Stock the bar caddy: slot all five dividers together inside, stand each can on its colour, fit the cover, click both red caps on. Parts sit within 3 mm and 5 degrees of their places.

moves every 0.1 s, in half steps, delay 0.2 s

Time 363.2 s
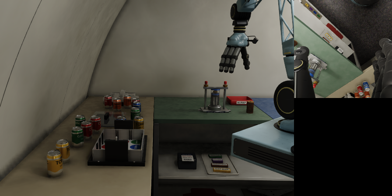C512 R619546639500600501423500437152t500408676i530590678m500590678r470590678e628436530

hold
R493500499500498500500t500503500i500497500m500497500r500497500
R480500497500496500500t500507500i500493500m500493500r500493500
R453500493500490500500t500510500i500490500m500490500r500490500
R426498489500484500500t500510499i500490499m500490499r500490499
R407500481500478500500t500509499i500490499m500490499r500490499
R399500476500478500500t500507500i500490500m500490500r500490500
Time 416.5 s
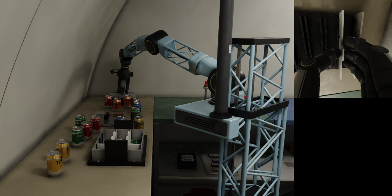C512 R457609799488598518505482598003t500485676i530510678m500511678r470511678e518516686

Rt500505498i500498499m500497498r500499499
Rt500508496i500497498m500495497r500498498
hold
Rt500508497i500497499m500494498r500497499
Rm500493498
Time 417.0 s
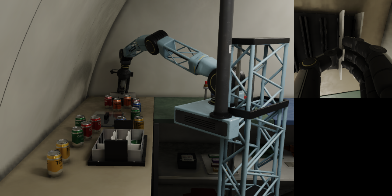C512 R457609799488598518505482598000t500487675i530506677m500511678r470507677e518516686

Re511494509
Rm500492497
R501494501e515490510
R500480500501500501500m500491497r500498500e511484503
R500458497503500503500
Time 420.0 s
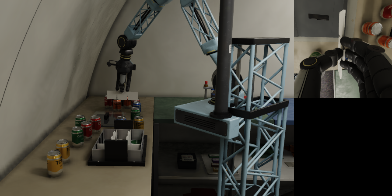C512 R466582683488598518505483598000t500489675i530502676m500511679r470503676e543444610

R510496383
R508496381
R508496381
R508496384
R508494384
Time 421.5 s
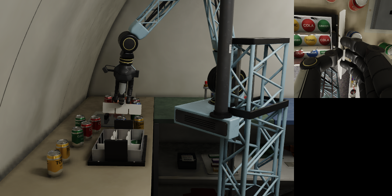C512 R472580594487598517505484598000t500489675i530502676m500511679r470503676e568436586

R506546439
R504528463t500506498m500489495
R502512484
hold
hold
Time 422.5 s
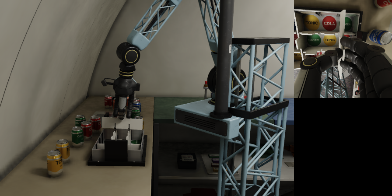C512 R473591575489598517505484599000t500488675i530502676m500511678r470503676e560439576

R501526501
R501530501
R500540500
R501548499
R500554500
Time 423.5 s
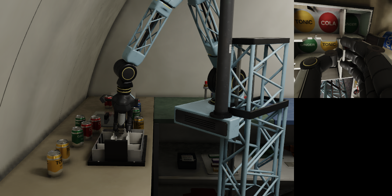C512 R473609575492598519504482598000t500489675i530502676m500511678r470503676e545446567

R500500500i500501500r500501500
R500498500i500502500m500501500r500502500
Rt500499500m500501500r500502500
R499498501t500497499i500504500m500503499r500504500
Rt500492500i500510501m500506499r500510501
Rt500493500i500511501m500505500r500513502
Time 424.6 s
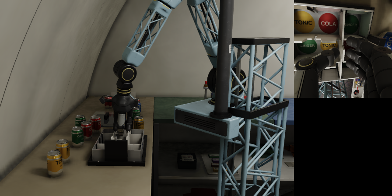C512 R472609575492598518504482598014t500480676i530516678m500517678r470520678e545446567

R497420552r500497500
R495432582501500501500
R494456603
R493476614503500500500
R493490617503500500500
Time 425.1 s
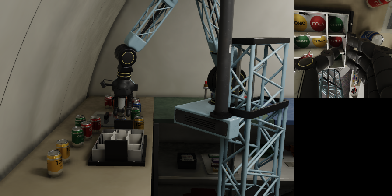C512 R472592587490598519504482598016t500479676i530518678m500518678r470519678e557440577

R493500620
R495504619503500503500
R495504619
R495504619503500503500
R493504620
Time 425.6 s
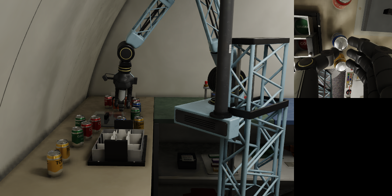C512 R470591617490597520504480598016t500479676i530518678m500519678r470519678e556439587

R493504620504502502500
R493504620
R493504617503500503500
R495504619503500503500
R495504619503500503500
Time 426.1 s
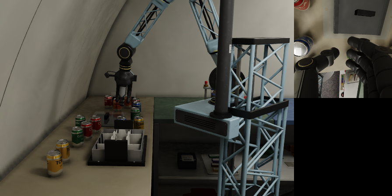C512 R468592647489597522505479598016t500479676i530518678m500519678r470519678e550441596

R492502619503500503500
R492504619503500503500
R493504617503500503500
R495504619504500502500
R493504620503500503500
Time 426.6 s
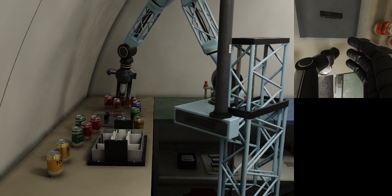C512 R466593677487596523505478597016t500479676i530518678m500519678r470519678e542444609

R493504620503500503500
R493504620504500504500
R492502619
R493504617
R495504619503500503500
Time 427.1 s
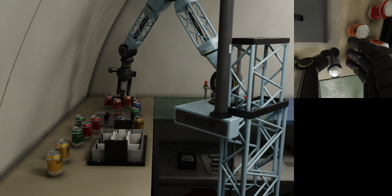C512 R464594707485596525505475597016t500479676i530518678m500519678r470519678e536451625

R495504619
R492502619504500504500
R493504620
R493504620
R492504619503500503500
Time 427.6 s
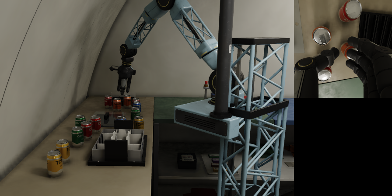C512 R463595737484595527505474596016t500479676i530518678m500519678r470519678e532459643

R492504619506500503500
R495506619
R492506619503500503500
R493508620503500503500
R493508620504500504500
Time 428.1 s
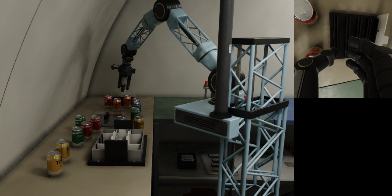C512 R461596767483594528506472596016t500479676i530518678m500519678r470519678e529473661

R493506617
R492506619
R492508616504500502500
R492508599506500503500
R496504571
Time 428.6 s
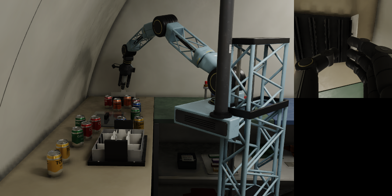C512 R459598797481594529506472596016t500479676i530518678m500519678r470519678e528493681

R496500540
R498500518
hold
hold
hold
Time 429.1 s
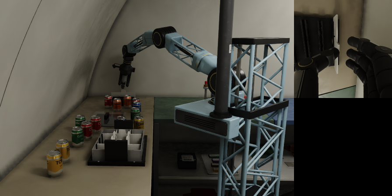C512 R458599811480593531506470595016t500479676i530518678m500519678r470519678e529509691

hold
R499510499499500499500
R499522499
R497540500497500500500
R497544500497500500500t500502500i500499500m500497500r500498500
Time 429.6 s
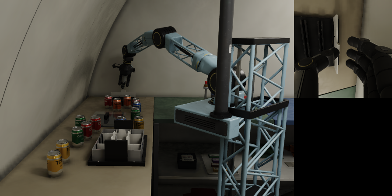C512 R458600810481593531506470595016t500479676i530518678m500519678r470519678e528509691

R500540500t500505500i500495500m500494500r500495500
R500528500t500505500r500495500
R501512499t500505500i500495500m500494500r500495500
Rt500505500i500495500m500494500r500495500
R500500500t500505500i500495500m500494500r500495500
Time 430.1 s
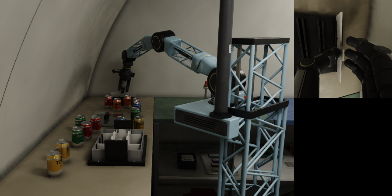C512 R458609811481594529506471596007t500483676i530514678m500513678r470514678e527514693

Rt500501500i500495500m500498499r500494500
Rt500502499i500500499m500497499r500499500
Rt500506497i500499499m500495498r500499499
Rt500509496i500498499m500493497r500498498
Rt500510496i500497499r500497498
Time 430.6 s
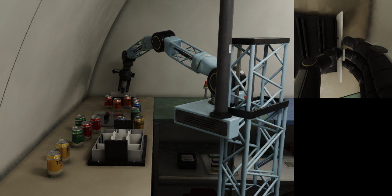C512 R458609810481594529506471596001t500486676i530509677m500511679r470509678e527514693

Rm500492497
R500490500
R500476500
R501452499501500501500m500491497
R502430493504500502500
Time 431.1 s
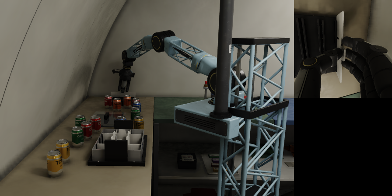C512 R458608811481594529506471596000t500488675i530507676m500511679r470508677e527514693

R502426473
R503442439500500500500
R505464410496500498500
R508472393496500498500
R508476384496500498500
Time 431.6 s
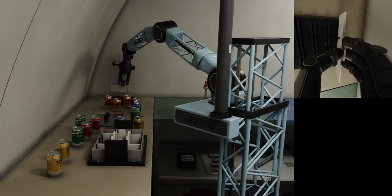C512 R458594803480593531506470595000t500488675i530506676m500511679r470507677e529501687

R508478381496500498500i500499500m500490496
R505480381496500498500
R507480383496500498500
R507480383
R505484381496500498500
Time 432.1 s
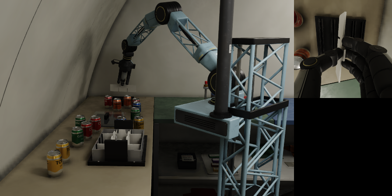C512 R460588774480594529506472596000t500488675i530506676m500511679r470507677e531476668

R505488381
R505494381
R508494381496500498500
R507494380
R507494383
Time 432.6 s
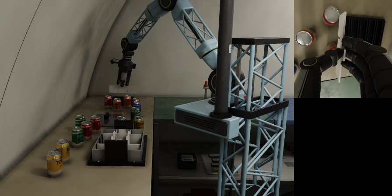C512 R461585744480594528506473596000t500488675i530506676m500511679r470507677e535460649

R505496381497500500500
R505496381
R508496381496500498500
R508494381
R507494383m500489496
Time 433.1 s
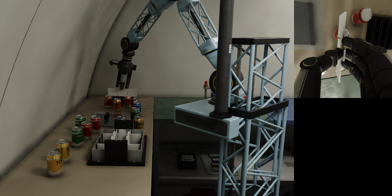C512 R463584714480595526506475597000t500488675i530506676m500511679r470507677e541450631

R505496381
R505496381497500500500
R505496381r500500501
R507494383496500498500
R508494381
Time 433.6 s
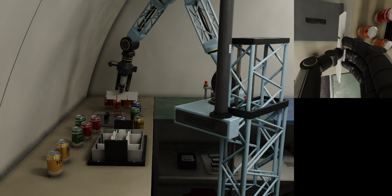C512 R465583684480595524506476597000t500488675i530506676m500511679r470507677e548443615

R508496381
R507496383497498500500
R507496383
R507494383
R505494381497500500500
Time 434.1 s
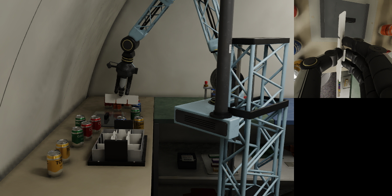C512 R467582654480595523505478597000t500488675i530506676m500511679r470508678e557438602

R505494381
R507496383
R508496381
R507496383497500500500
R507496383496500498500
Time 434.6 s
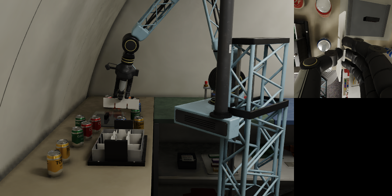C512 R468580624480596522505479598000t500488675i530506676m500511679r470508678e566436595

R505494381
R505500381
R505510384497498500500m500488495r500499499
R507522386
R505532387
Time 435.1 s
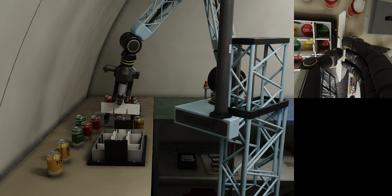C512 R470580594480596520505480598000t500488675i530506676m500511679r470508678e569435590

R507536388497500500500
R505538393
R505532410
R504526435
R504516463
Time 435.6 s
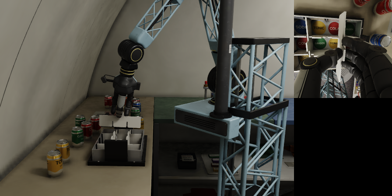C512 R472588566481596519505481598000t500488675i530506676m500510679r470507677e563438580

hold
R500500497
R500500503497500500500
hold
hold
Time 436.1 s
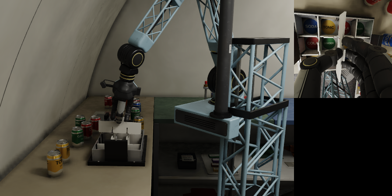C512 R472591559481596519505482598000t500488675i530506676m500510679r470507677e559439575

R502502496510494499500
R500506492518492496500
R500512492516494496500
R500516497
R500520503
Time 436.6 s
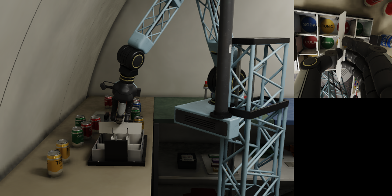C512 R472592558481595524501475597000t500488675i530506676m500510679r470507677e558440573

R501524501
R499528499
R500528500
R500532500e476512490
R501536499
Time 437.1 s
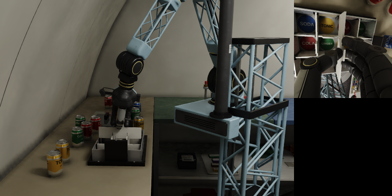C512 R472598558482595525501474597000t500488675i530506676m500510679r470507677e554442569

R500532500
R499526501t500505498m500490496
Rt500502500m500497499
R499502501t500499500m500501500r500501500
Ri500501500
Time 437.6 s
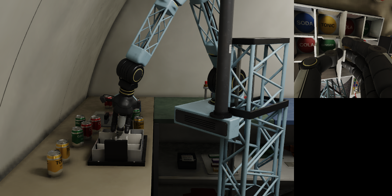C512 R472605558482595526501474597000t500489675i530506676m500511679r470507677e549445566

R500496500t500499500i500502500r500501500
Rt500499500m500500499r500502500
Rt500497499i500504500m500503499r500504500
Rt500493500i500507501m500507499r500507500
Ri500508501m500505499
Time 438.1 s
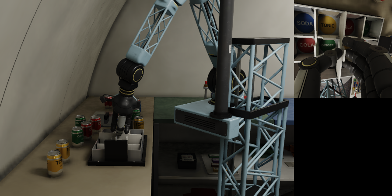C512 R472604558482595525501474597003t500487676i530507676m500513679r470509677e549445566

Rt500497501i500506501m500502500r500505501
R500492500i500504501
R500482500
R501472501
R501470501500500497500
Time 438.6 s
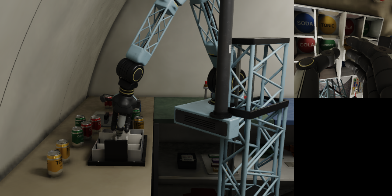C512 R472603558482595525501474597013t500481676i530516678m500518678r470516678e550445566

R499476501496502493500
R497488503489504488500
R497496506483506483500
R500500506481508480500
R497500503482508481500t500504500i500497500m500496500r500497500
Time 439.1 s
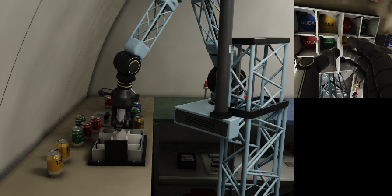C512 R472598558487597521501479598013t500481676i530516678m500517678r470517678e552443571

R499500501486504486500t500505500i500495500m500494500r500495500
R500498500492502491500t500505500m500494500
Rt500505500i500495500m500494500r500495500
Rt500505500i500495500m500494500r500495500
Rt500505500i500495500r500495500
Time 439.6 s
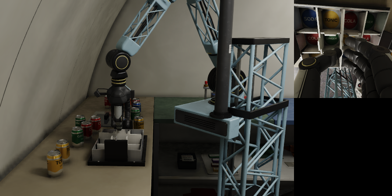C512 R472598558500599510504490599003t500486676i530512678m500512679r470512678e547444578

Rt500505498i500498499m500496498r500498499
Rt500507497i500497499m500495498r500497499
Rt500504498i500499499m500496498r500499499
R500502500i500499500
R501512501
R501524501r500500501
R500534503t500503499m500496499
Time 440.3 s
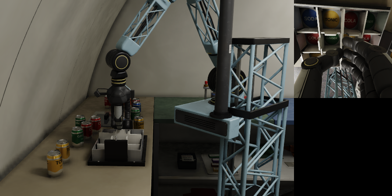C512 R472598558500599510504490599000t500490676i530506677m500509679r470506677e546444578

R499536501t500502499m500497499
R500534500t500503499i500499500m500496499
R500526500
Rr500499499
Rt500503499m500495498
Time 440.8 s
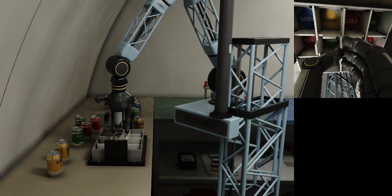C512 R472605559500599510504490599000t500491675i530506677m500509679r470507678e542446576

hold
hold
R501490499t500502499m500497499
R503476500499500499500t500499500m500500501
R501472501494500500500i500501500m500501500r500501500
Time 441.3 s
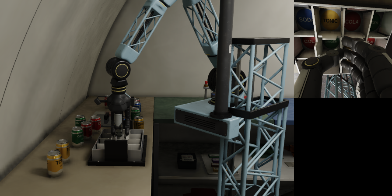C512 R472606559500599510504490599000t500492675i530505677m500508678r470505677e541447576

R500478503489500500500t500495500i500506500m500503499r500506500
R500488503486500500500t500492501i500510501m500506499r500509501
R500494500486500500500t500491500i500510500m500507499r500510501
Ri500506501m500505500
R500500500t500496500i500503500
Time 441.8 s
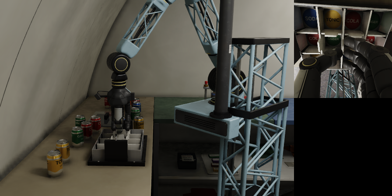C512 R472601559500600503504497600004t500486676i530512678m500513678r470512677e544444580

hold
Ri500501500
hold
Rt500496502i500506502m500504501r500506502
Rt500479507i500522505m500521506r500522505
Rt500457508i500572500m500543506r500572500
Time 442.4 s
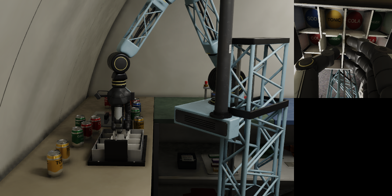C512 R472601559500600501504499600013t500481676i530517678m500517678r470517678e544444582

Rt500440501i500582489m500560500r500582489
Rt500448495i500571478m500550495r500571478
Ri500542477m500532493r500542477
R501500501499500501500t500481494i500520487r500522485
Rt500489496i500511491r500511492
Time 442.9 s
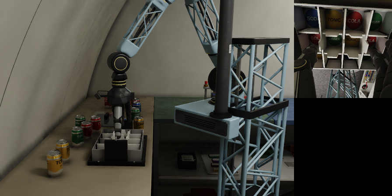C512 R472601559500600501504499600139t500420681i530608669m500582681r470609669e544444582

Rt500495497r500505496
R497492503t500503499m500497500
R491478508500498500500t500507500i500502499m500493500
R478464524501492501500t500509500m500491500
R461454546503484503500t500510499m500490499
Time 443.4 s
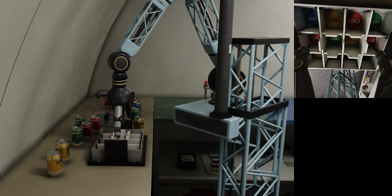C512 R472600559500600500504500600152t500410676i530624657m500588678r470624657e545444582

R441460565504478502500t500509499m500490499
R429478579504474502500t500508499m500490499
R425498586504472504500t500507500m500490500
R425506586504472507500t500506500m500490500
R425504586504472507500t500507500m500489501
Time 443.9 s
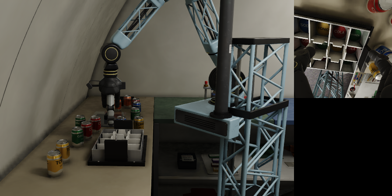C512 R459592573498600502487497599124t500424676i530625657m500571678r470625657e545443588

R425504586506472506500t500508499m500489500
R423504585504472507500t500508500m500489500
R425504586503472506500t500508500m500489500
R425504586503472506500t500508500m500489500
R425506586504474507500t500509500m500489500
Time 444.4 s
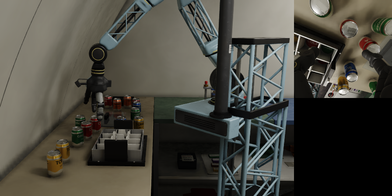C512 R440594595492600504463493593097t500434676i530625657m500554678r470625657e534448596

R425506583503474509500t500510500m500489500
R429504582501474507500t500510500m500495500
R439506572501476507500t500509500m500496500
R456512550500484506500t500509500
R477510525501492504500t500510500
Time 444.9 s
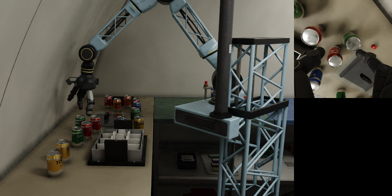C512 R421595616487599503442489581070t500447676i530625657m500541678r470625657e524455608

R490504510t500502499m500495499
Rt500507499i500497503m500486497r500495504
Rt500502500i500499500m500501500r500501500
Rt500503500m500501501r500501499
R501502499t500502500i500502498m500507501
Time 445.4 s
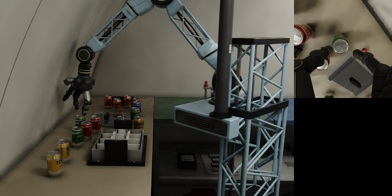C512 R416596621484599503438488578051t500457675i530624658m500531676r470622659e520459613

R500508497500498497500
R499518496499498493500
R496534496499500487500
R496544496499500487500t500501500m500499500
R497540497499500490500t500505500m500495500
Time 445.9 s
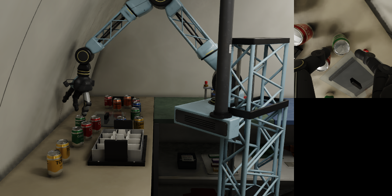C512 R416599621487599503437490577056t500459676i530625657m500538678r470624657e519460613

R499528499500500494500t500508500m500492500
Rt500510500m500490500
R501504499t500511500m500489500
Rt500501500m500498500
Rt500504498i500495504m500492497r500496503
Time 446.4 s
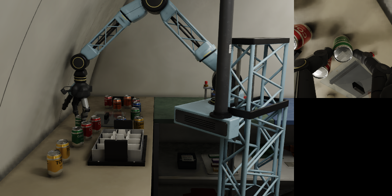C512 R416606620494600503437494577044t500465676i530625657m500533678r470624657e512466613

Rt500507497i500493506m500485495r500493506
Rt500509498i500493506r500492506
Rt500510498i500492506m500485496r500492506
R501494501500500503500i500492506r500492506
R503482500500500508500i500492505r500492505
